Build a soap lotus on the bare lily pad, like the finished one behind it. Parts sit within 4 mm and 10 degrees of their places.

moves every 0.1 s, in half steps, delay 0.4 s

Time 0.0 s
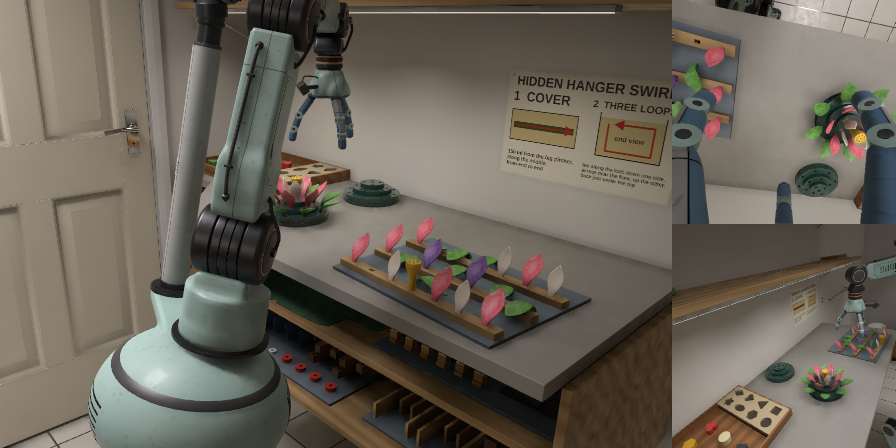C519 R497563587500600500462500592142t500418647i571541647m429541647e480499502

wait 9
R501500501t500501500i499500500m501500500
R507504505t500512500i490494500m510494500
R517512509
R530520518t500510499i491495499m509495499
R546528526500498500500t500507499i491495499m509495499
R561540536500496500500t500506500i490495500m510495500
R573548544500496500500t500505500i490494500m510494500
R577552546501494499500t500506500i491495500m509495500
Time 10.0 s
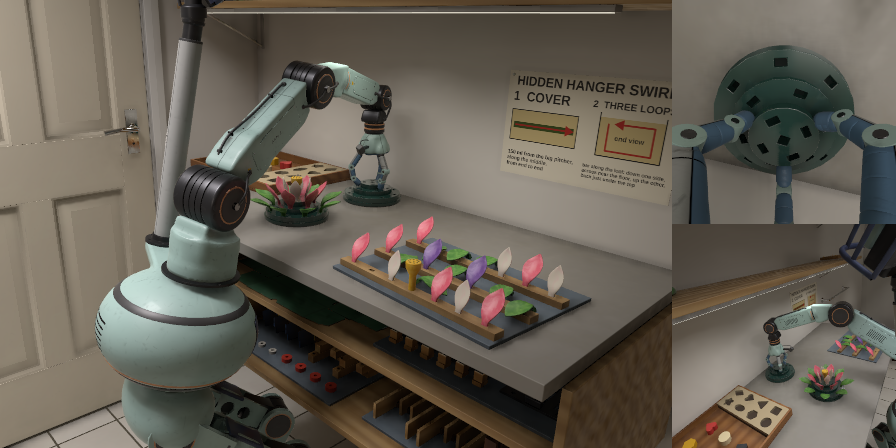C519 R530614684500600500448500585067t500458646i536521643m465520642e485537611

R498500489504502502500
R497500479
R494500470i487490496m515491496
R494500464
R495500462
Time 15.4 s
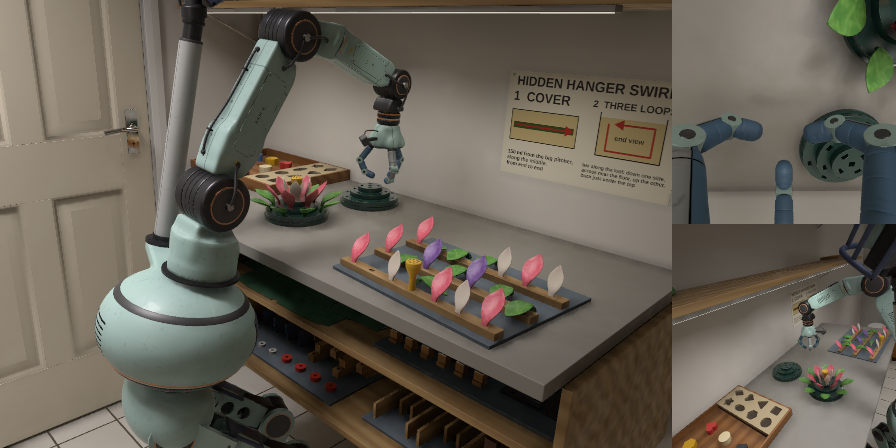C519 R534599627494600503478496597046t500469633i527515632m474515632e475506571

R519486376494532508500
R519486376494532505500
R521488375494532505500
R521488375493532507500
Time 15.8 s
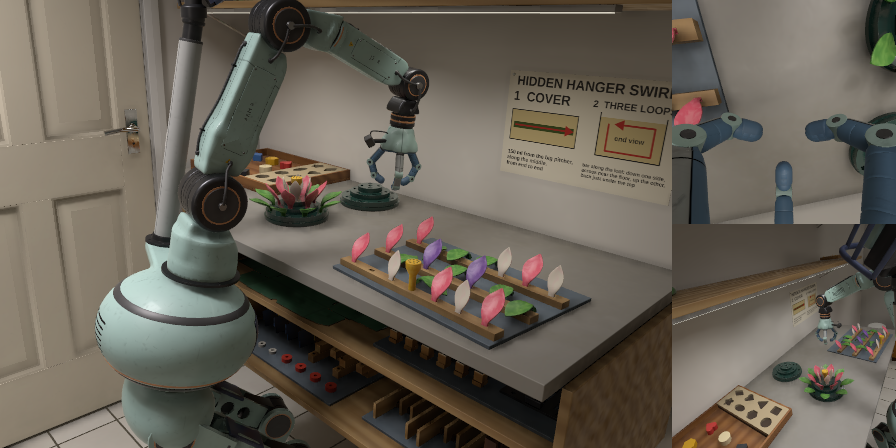C519 R538596600489599503503497600047t500469633i527516633m473516632e471502562

R521488375491532508500
R521488375491532508500
R522486374493530507500
R522486374491528505500
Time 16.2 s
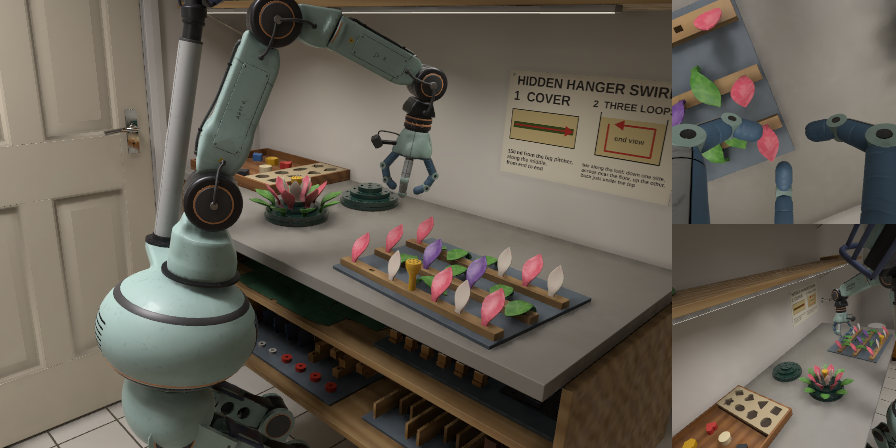C519 R542593572485599504527501596047t500469633i527516633m473516632e471501557

R519486379493522504500
R517488392496514504500
R515488413497508503500
R511490438
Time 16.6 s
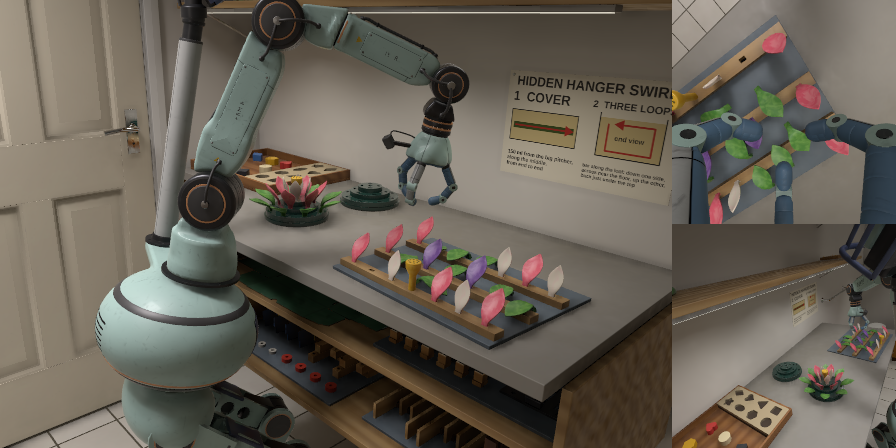C519 R545590549481598503546506588047t500469633i527516633m473516632e474503554

R507492463
R504494480
R502498490
hold
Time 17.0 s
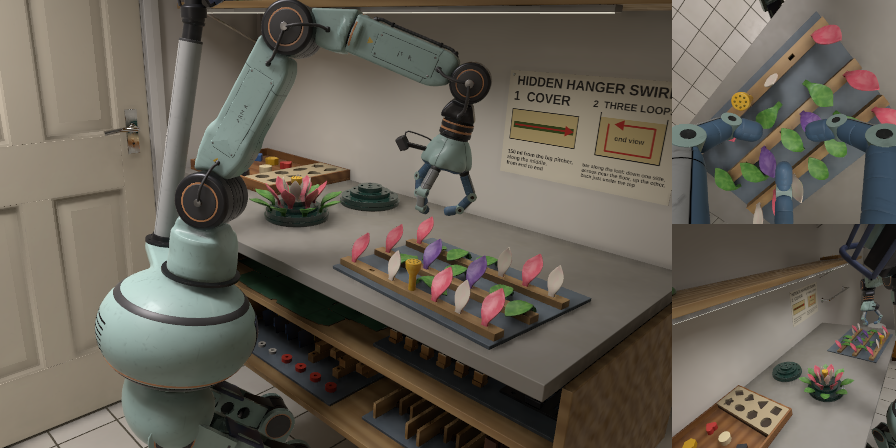C519 R549587525478598503557510582047t500469633i527516633m473516632e481505547

R500500500
hold
hold
B500499504
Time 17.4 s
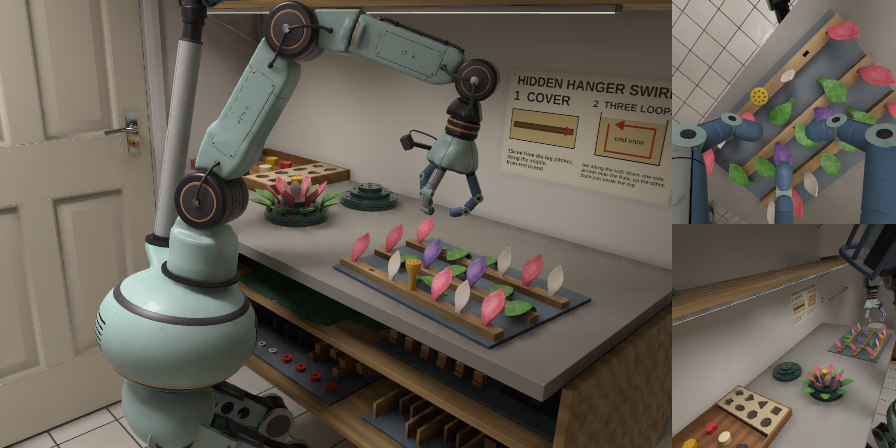C519 R549586519479598503557510582047t500469633i527516633m473516632e482506545

B500497514
B501494528
B501491543
B501488554
B502486562
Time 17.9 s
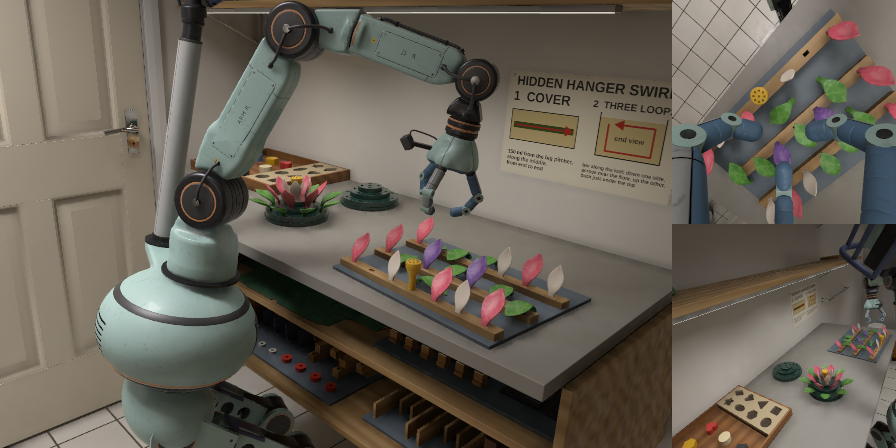C519 R550586520478598502556510582047t500469633i527516633m473516632e482506545

B502485569
B502485573
B502485573
B502485569
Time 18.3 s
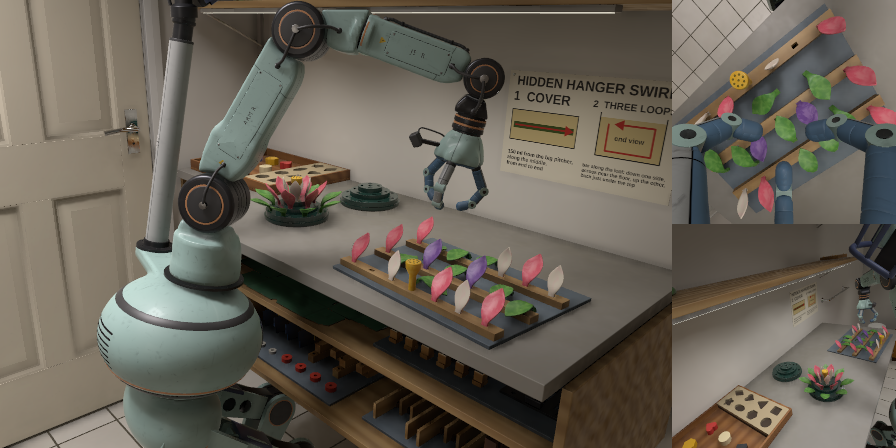C519 R555586531478598499544510589047t500469633i527516633m473516632e485506546

B502486563
B502488555
B501490546
B501493533
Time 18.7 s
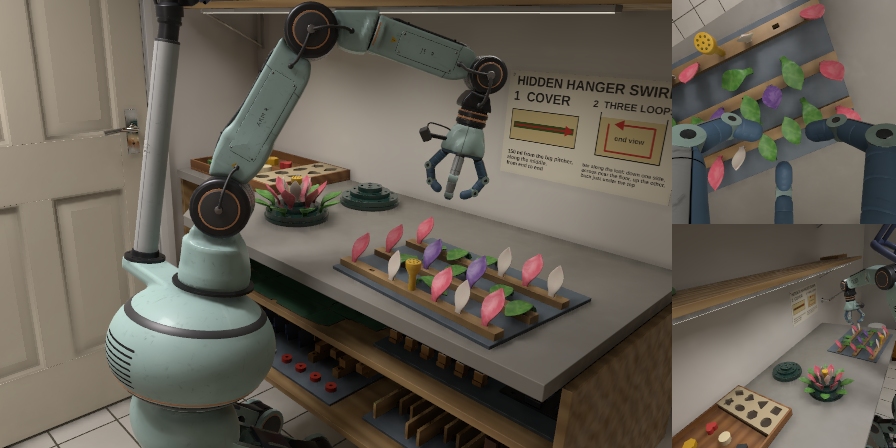C519 R561586552479598494521511597047t500469633i527516633m473516632e490506550

B500496519
hold
hold
hold
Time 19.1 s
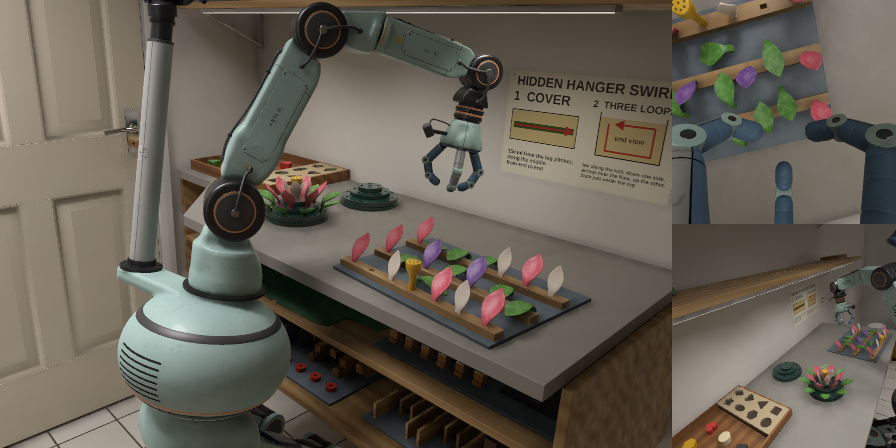C519 R563586563480598491508511599047t500469633i527516633m473516632e492506552

hold
R501512499
R501526499
R503548497
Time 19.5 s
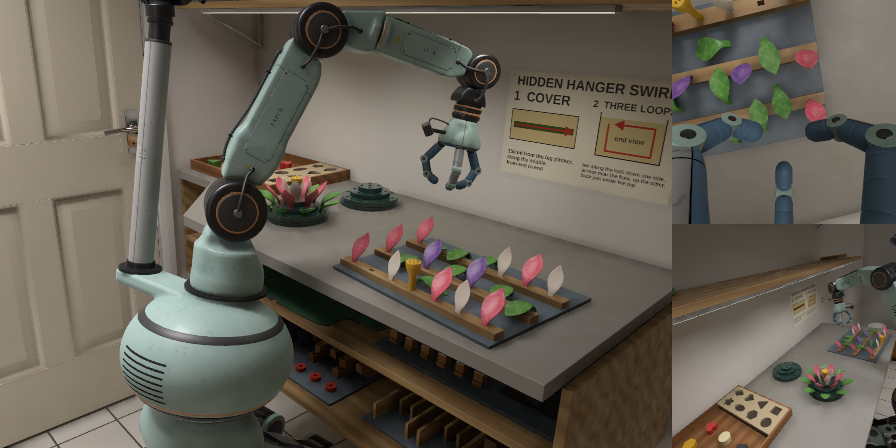C519 R563586565480598491506510599047t500469633i527516633m473516632e492506552

R504566496
R503578494
R500578494500502497500
R499562496
